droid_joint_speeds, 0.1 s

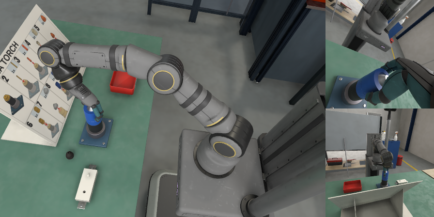R joints 26 55 29 49 -4 112 -147, 490 -70 142, 0 1 -100, -82 57 0, 48, tips 14 8 104, 17 70 105, 3 69 105. Torso joints 566. Base. Camera 304 345 815, -5 -57 -82, -99 -9 12

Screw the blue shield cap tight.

[0.00, 0.00, 0.00, 0.00, 0.00, 0.00, 0.00, 0.56, 0.013, 0.145, -0.014, 0.000, -0.076, -0.005, 0.000, 0.000, 0.000, 0.000, 0.000, 0.000, 0.00]
